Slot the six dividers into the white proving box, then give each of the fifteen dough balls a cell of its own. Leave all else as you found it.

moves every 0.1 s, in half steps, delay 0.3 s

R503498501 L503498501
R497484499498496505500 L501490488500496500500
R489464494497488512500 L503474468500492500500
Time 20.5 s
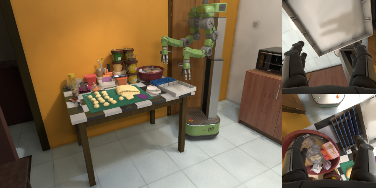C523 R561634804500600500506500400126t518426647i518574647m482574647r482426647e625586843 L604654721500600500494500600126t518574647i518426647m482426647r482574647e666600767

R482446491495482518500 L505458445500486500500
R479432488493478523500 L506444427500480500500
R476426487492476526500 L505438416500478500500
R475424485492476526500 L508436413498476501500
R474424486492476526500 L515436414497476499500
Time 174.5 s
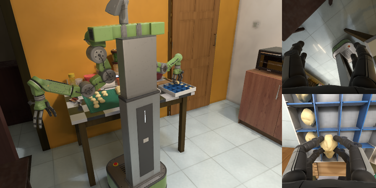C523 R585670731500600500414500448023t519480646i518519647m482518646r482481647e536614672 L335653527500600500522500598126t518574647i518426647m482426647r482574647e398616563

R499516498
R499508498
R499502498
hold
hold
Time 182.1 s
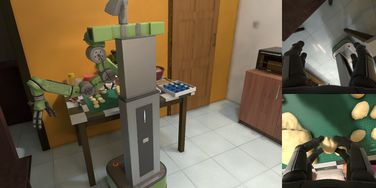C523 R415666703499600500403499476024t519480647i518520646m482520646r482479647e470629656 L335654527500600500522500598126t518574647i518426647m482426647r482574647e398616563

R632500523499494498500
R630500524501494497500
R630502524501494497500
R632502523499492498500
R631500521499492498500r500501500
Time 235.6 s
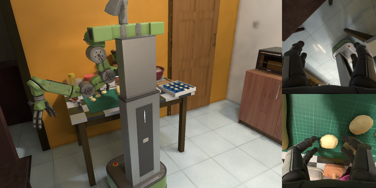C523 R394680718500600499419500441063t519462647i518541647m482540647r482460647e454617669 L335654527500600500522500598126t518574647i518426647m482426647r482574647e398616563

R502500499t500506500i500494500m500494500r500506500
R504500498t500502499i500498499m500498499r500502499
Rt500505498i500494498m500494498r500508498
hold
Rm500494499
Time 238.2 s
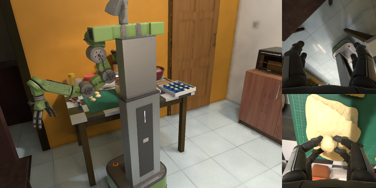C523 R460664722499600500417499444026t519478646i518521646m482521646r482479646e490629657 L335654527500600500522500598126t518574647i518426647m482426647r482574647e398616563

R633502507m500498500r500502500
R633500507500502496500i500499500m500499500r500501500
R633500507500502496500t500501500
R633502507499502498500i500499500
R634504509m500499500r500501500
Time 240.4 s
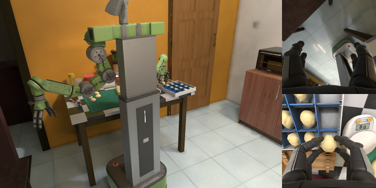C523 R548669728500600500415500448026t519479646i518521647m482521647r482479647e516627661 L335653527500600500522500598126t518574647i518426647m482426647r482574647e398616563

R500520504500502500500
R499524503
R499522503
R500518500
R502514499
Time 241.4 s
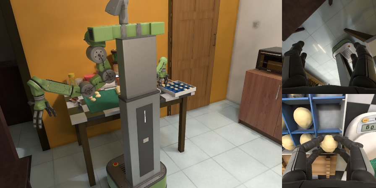C523 R547676729500600500414500449026t519479646i518521647m482521647r482479646e516629661 L335653527500600500522500598126t518574647i518426647m482426647r482574647e398616563

R499478498t500489501i500510501m500510501r500490501
R492462497t500477501i500523501m500523501r500477501
R477452493500498500500t500473500i500528500m500528500r500473500
R439454487500496500500r500479499
R403466481500494500500
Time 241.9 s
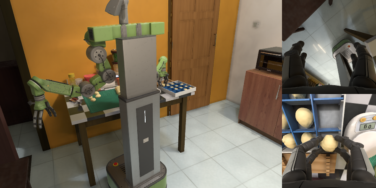C523 R547673729500600500414500449035t519474647i518525647m482525647r482474647e516629661 L335653527500600500522500598126t518574647i518426647m482426647r482574647e398616563

R383482477498494501500
R376494474498494501500
R376500474499492503500
R376502476499492503500
R376502476499494503500
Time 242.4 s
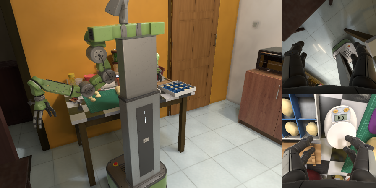C523 R525664724501600500417501445084t519450647i518550647m482550647r482450647e509627655 L335654527500600500522500598126t518574647i518426647m482426647r482574647e398616563

R374502475499494503500
R376502474499494503500
R376500474499494503500
R376502474499492503500
R376500474499492503500
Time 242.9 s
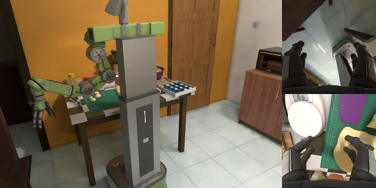C523 R491664718501600500420501440084t519450647i518550647m482550647r482450647e500629647 L335654527500600500522500598126t518574647i518426647m482426647r482574647e398616563

R374500475499494503500
R374500475499494503500
R374500475501494502500
R376500476501494502500
R376500474499492503500
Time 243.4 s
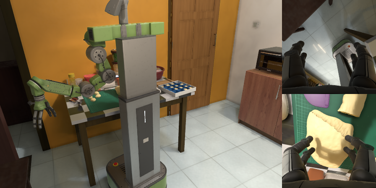C523 R458665711501600500424500435084t519450647i518550647m482550647r482450647e493630647 L335654527500600500522500598126t518574647i518426647m482426647r482574647e398616563

R374500475499492503500
R374500475499494503500
R376502474499494503500
R378510475501494502500
R381520476501494502500
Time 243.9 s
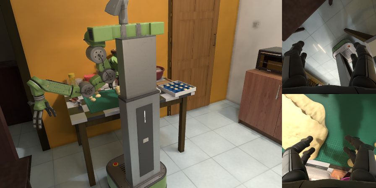C523 R424665704501600500428501430084t519450647i518550647m482550647r482450647e478629654 L335654527500600500522500598126t518574647i518426647m482426647r482574647e398616563

R391526478499494503500
R403526481500494504500
R427520485
R450514488502498504500
R475506494
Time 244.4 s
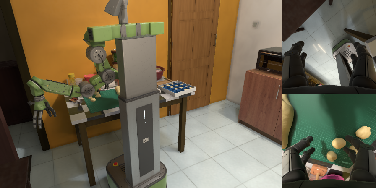C523 R393670697502600499432501426084t519450647i518550647m482550647r482450647e458624658 L334654527500600500522500598126t518574647i518426647m482426647r482574647e398616563

R493500499
hold
hold
hold
hold
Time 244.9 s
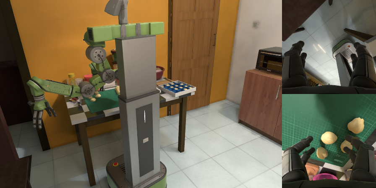C523 R383673695500600500433500425084t519450647i518550647m482550647r482450647e450619659 L335654527500600500522500598126t518574647i518426647m482426647r482574647e398616563

R504498500
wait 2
R503500501
hold
R502500499500498500500t500505500i500498500m500498500r500503500
R502514499500492500500t500510500i500492500m500492500r500509500
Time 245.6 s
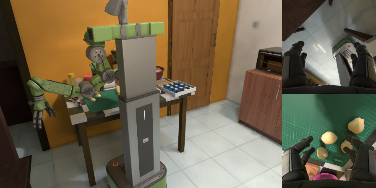C523 R383673696500600500433500425084t519450647i518550647m482550647r482450647e451620659 L335654527500600500522500598126t518574647i518426647m482426647r482574647e398616563

R502530499500486500500t500513500i500488500m500489500r500512500
R502538499500486500500t500509500i500488500m500488500r500512500
R500536500501488502500t500506500i500488500m500488500r500512500
R502530499t500508500i500488500m500488500r500512500
R502520499t500511500i500488500m500488500r500512500
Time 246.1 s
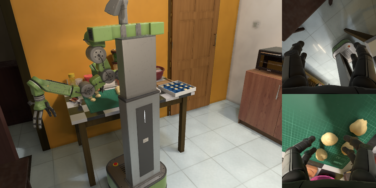C523 R383676696501600500438500422069t519459647i518544647m482544647r482457647e451620659 L335654527500600500522500598126t518574647i518426647m482426647r482574647e398616563

R504510498t500512500i500489500m500489500r500510500
Rt500503499i500495499m500495499r500505499
R503500501t500503499i500493498m500493498r500507498
Rt500503499i500493498m500493498r500507498
Ri500494499r500506499
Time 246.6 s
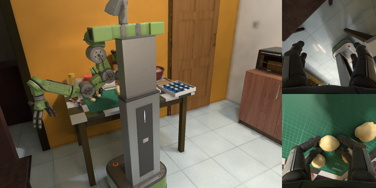C523 R383683696500600500442500419038t519473647i518527647m482528647r482473647e451621658 L335654527500600500522500598126t518574647i518426647m482426647r482574647e398616563

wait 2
Rt500502500
Rr500504500
R504494498
R504480498t500503500i500497500m500496500
R504462500i500496499r500504499
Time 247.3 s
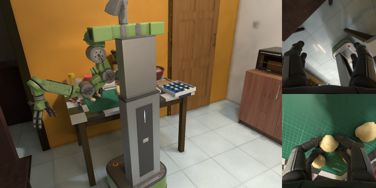C523 R383684696500600500442500419030t519476646i518522646m482522646r482478646e451621658 L335654527500600500522500598126t518574647i518426647m482426647r482574647e398616563

R512446501
R529438504500502500500t500503499i500496499m500496499r500504499
R560440512499504498500i500497500m500497500r500503500
R592444517499506498500t500501500i500498500m500498500r500502500
R613460520497506499500i500499500m500499500
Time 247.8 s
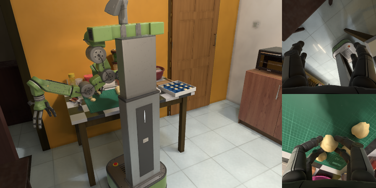C523 R385675696500600501442500419027t519478646i518521646m482521646r482480646e452621658 L335654527500600500522500598126t518574647i518426647m482426647r482574647e398616563

R625478522497506499500
R630490524499508498500
R630496524499508498500r500501500
R630500524499506498500
R630502524501506497500i500499500
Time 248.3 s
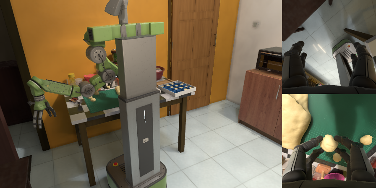C523 R411664701499600500437499422027t519477647i518521646m482521647r482480646e467628657 L335654527500600500522500598126t518574647i518426647m482426647r482574647e398616563

R631502525501508497500
R633502525498508496500
R632502523498508496500
R632502523499506498500
R633500525501506497500
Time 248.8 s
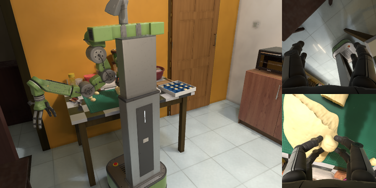C523 R445664708499600500432499427028t519478647i518521646m482521647r482479647e486630650 L335654527500600500522500598126t518574647i518426647m482426647r482574647e398616563

R633500525501508497500
R632502523499508498500
R633502520499508498500
R633502511501506497500
R633500502501506497500
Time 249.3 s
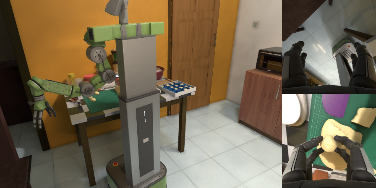C523 R479664715499600500427499431028t519478647i518521646m482521647r482479647e497629645 L335654527500600500522500598126t518574647i518426647m482426647r482574647e398616563

R633500491499508498500
R633500483499508498500
R631502473501506497500
R628502467500506496500
R626500464498508496500
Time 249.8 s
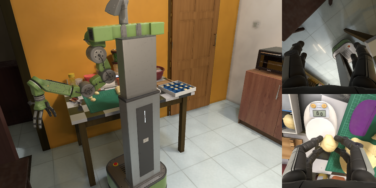C523 R514664716498600500423499436027t519478647i518521646m482521647r482479647e503627645 L335654527500600500522500598126t518574647i518426647m482426647r482574647e398616563

R627500461499508498500
R627500459499506498500
R627502459499506498500
R627504459499508498500
R624510458499508498500
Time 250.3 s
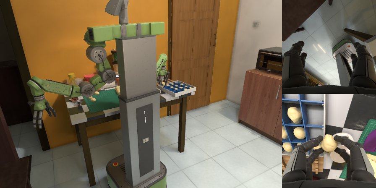C523 R548664707499600500419499441027t519478647i518521646m482521647r482479647e510626644 L335654527500600500522500598126t518574647i518426647m482426647r482574647e398616563

R611516464499506498500
R596522469499506498500
R572520475
R550514484501502497500
R526508490
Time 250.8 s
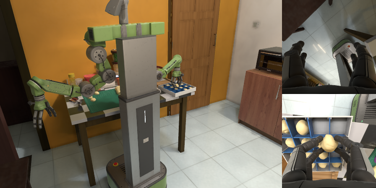C523 R579666697499600500415499447027t519478647i518521646m482521647r482479647e522624649 L335653527500600500522500598126t518574647i518426647m482426647r482574647e398616563

hold
hold
hold
hold
hold
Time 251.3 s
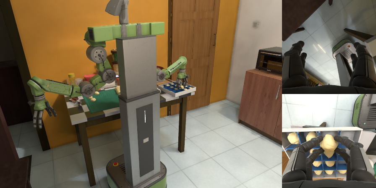C523 R588669694499600500415500448027t519478647i518521646m482521647r482479647e528624650 L335653527500600500522500598126t518574647i518426647m482426647r482574647e398616563

hold
R497500499
hold
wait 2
R499512503
R498522505
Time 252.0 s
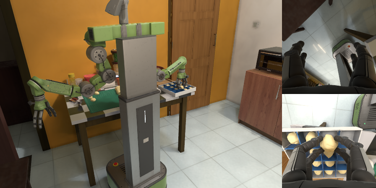C523 R588669694500600500415500448027t519478647i518521646m482521646r482480647e528624650 L335653527500600500522500598126t518574647i518426647m482426647r482574647e398616563

R498524505
R499522503
R500520500
R500516500
R500508500
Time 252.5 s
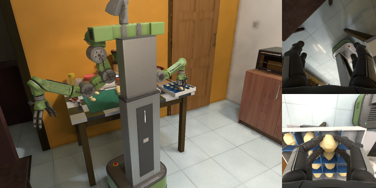C523 R587674695500600500415500448027t519478647i518521646m482521646r482480647e527626650 L335653527500600500522500598126t518574647i518426647m482426647r482574647e398616563

hold
hold
R499490498i500499500m500499500
R497478499t500494501i500506501m500506501r500494501
R488460503t500481501i500519501m500520501r500480501
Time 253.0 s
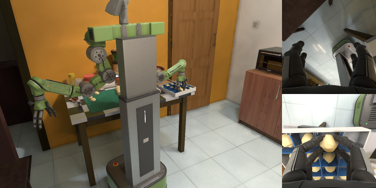C523 R587677695500600500415500448027t519478647i518521646m482521646r482480647e527627650 L335653527500600500522500598126t518574647i518426647m482426647r482574647e398616563

R473450508t500474500i500528500m500528500r500472500
R434454519500502500500t500478499i500524499m500524499r500475499
R398466532
R377482539498502501500
R371496540498502501500
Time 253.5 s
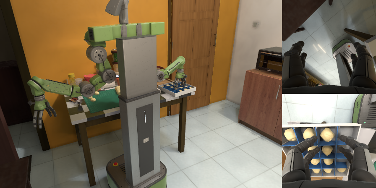C523 R583668696500600500414500448067t519457648i518540648m482541648r482460648e526625649 L335653527500600500522500598126t518574647i518426647m482426647r482574647e398616563

R369502541499502503500
R371502540501502502500
R371502540501502502500
R370502538
R369500536499502503500
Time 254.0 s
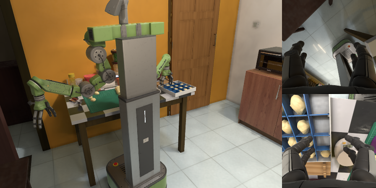C523 R550664707501600500413501450084t519450647i518550646m482550646r482450647e512626645 L335654527500600500522500598126t518574647i518426647m482426647r482574647e398616563

R367502531499504503500
R368502524
R365500514502502504500
R364500501
R365500490
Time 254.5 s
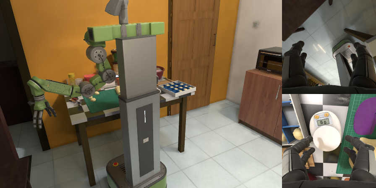C523 R515665716501600499412501452084t519450647i518550646m482550646r482450647e504628644 L335654527500600500522500598126t518574647i518426647m482426647r482574647e398616563

R368500477499502503500
R369500468
R371502459499502503500
R373500453501502502500
R374500451499502503500
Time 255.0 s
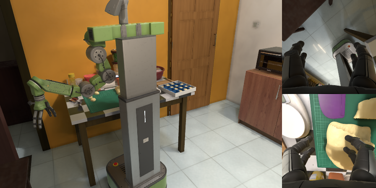C523 R479664713501600500412501453084t519450647i518550646m482550646r482449647e498630645 L335654527500600500522500598126t518574647i518426647m482426647r482574647e398616563

R375500450499502503500
R375500450499502503500
R375500448500502504500
R373500449500502504500
R373500449499502503500
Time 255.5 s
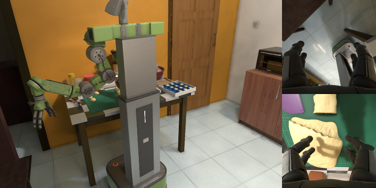C523 R444665701501600500411501455084t519450647i518550646m482550646r482449647e491630645 L335654527500600500522500598126t518574647i518426647m482426647r482574647e398616563

R375498448
R375500448499502503500
R377510449499504503500
R378520451
R388526453
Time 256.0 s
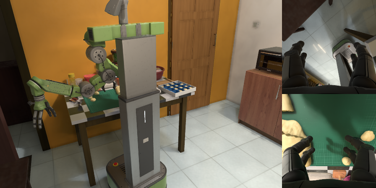C523 R410665687501600500410501456084t519450647i518550646m482550646r482449647e474630649 L335654527500600500522500598126t518574647i518426647m482426647r482574647e398616563

R402526459500502504500
R424522469
R448514478
R473508488
hold
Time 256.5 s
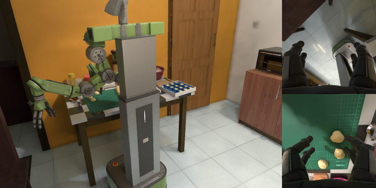C523 R381671675501600500409501458084t519450647i518550646m482550646r482449647e453625649 L334654527500600500522500598126t518574647i518426647m482426647r482574647e398616563

R502498499501500502500
hold
hold
hold
hold
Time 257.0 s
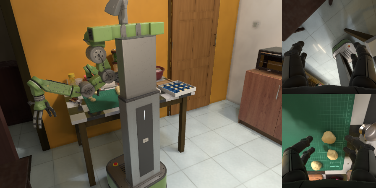C523 R376673672500600500409500459084t519450647i518550646m482550646r482449647e448622648 L335654527500600500522500598126t518574647i518426647m482426647r482574647e398616563

R503498501
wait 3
R503514501500508500500t500508500i500494500m500494500r500506500
R503530501500514500500t500513500i500488500m500488500r500511500
R504538498500514500500t500513500i500487500m500488500r500512500
R502538499500512500500t500507500i500488500m500488500r500512500
R502530499t500507500i500488500m500488500r500512500
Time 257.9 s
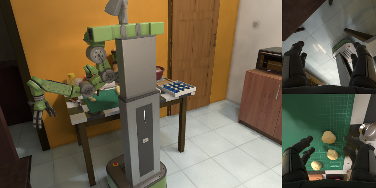C523 R375674673500600500408500461083t519451647i518549646m482549646r482450647e448622648 L335654527500600500522500598126t518574647i518426647m482426647r482574647e398616563

R504520500t500511500i500488500m500488500r500512500
R504510498t500512500i500488500m500488500r500512500
Rt500512500i500489500m500489500r500512500
R502500499t500502499i500496499m500496499r500504499
Rt500504499i500494499m500494499r500506499
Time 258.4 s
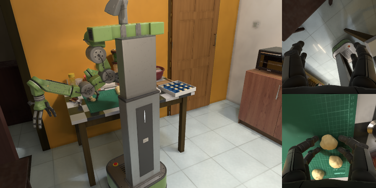C523 R375683673500600500405500468048t519467647i518531646m482531647r482468647e449622648 L335654527500600500522500598126t518574647i518426647m482426647r482574647e398616563

Rt500504499i500494499m500494499r500506499
Rr500506499
hold
Rt500503499i500496499m500496499r500504499
hold
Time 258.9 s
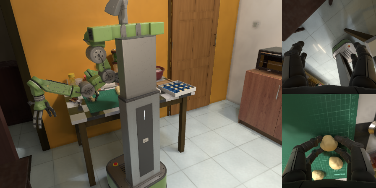C523 R375684673500600500405500468028t519477646i518521646m482521646r482478646e449623648 L335654527500600500522500598126t518574647i518426647m482426647r482574647e398616563

R504496498
R504480498
R504462500
R511448504
R524440509
R551440520500498500500
R580446531500496500500
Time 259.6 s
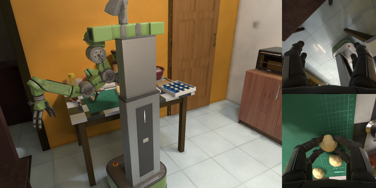C523 R376680673500600500405500468023t519480646i518519646m482519646r482481646e449623648 L335654527500600500522500598126t518574647i518426647m482426647r482574647e398616563

R603460541500496500500
R614472546499496498500
R617486547499496498500
R619496547499496498500
R621502548501496497500
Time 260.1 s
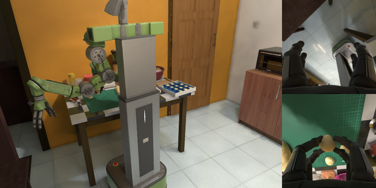C523 R391666679499600500406499466022t519480646i518518646m482518646r482481646e459628649 L335654527500600500522500598126t518574647i518426647m482426647r482574647e398616563

R621502548500496496500
R619500548501496497500
R619500548501496497500
R621500548501496497500
R621502548499496498500
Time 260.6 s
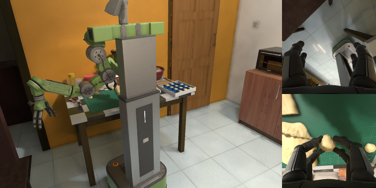C523 R422664692499600500407499463022t519480645i518518646m482518646r482482646e479630648 L335654527500600500522500598126t518574647i518426647m482426647r482574647e398616563

R621502548499496498500
R621500548501496497500
R620500546501494497500t500502500
R623502542
R624502535501496497500
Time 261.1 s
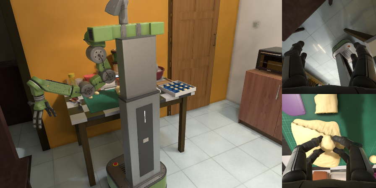C523 R454664705499600499409499459022t519480645i518518646m482518646r482482646e493629645 L335654527500600500522500598126t518574647i518426647m482426647r482574647e398616563

R626500530501496497500i500497500m500497500r500503500
R628500520501496497500t500502500
R629500511501496497500
R629500502501496497500i500497499r500503499
R629500498501496497500r500502499
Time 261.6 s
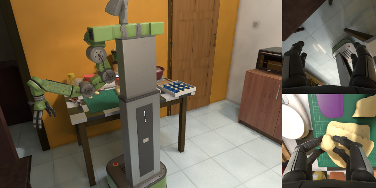C523 R485664715499600500410499456021t519481646i518518646m482518646r482482646e499627644 L335654527500600500522500598126t518574647i518426647m482426647r482574647e398616563

R631502492499494498500i500498500m500499500
R631502492i500499500r500501500
R628504491501496497500r500500501
R625510493501496497500t500501500i500499500m500499500
R611518493499496498500
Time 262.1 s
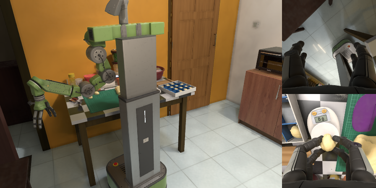C523 R519664716499600500412499452020t519481646i518517646m482517646r482483646e505625645 L335654527500600500522500598126t518574647i518426647m482426647r482574647e398616563

R596520493499496498500
R574520494r500501499
R551514496
R528508498
R510502498
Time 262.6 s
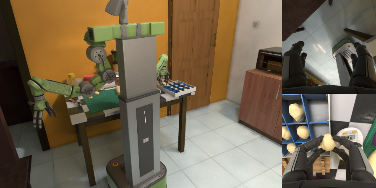C523 R549667715499600500414499449020t519481646i518518647m482517646r482482647e513624650 L335653527500600500522500598126t518574647i518426647m482426647r482574647e398616563

hold
hold
hold
hold
hold
